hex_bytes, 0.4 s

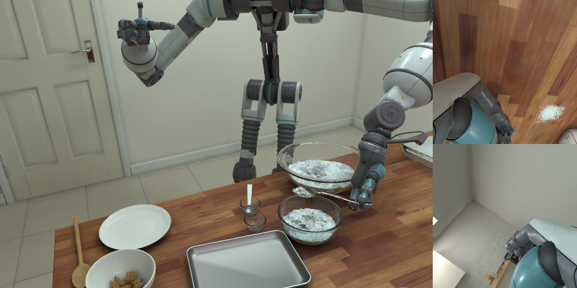R -201 129 1105, 77 -7 -64, -64 -10 -76, 119, tips 21 -14 152, 30 130 154, 6 130 155. L 323 513 711, -47 9 -88, 17 -97 -19, 0, tips 18 -49 152, 28 -63 154, 7 -67 154. Camera 642, -2 43 90, 100 6 0

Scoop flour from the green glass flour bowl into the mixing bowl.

8008008008008008000008008008008008008008008008007E38636858358107FDFFF8138027F4800800800800800800
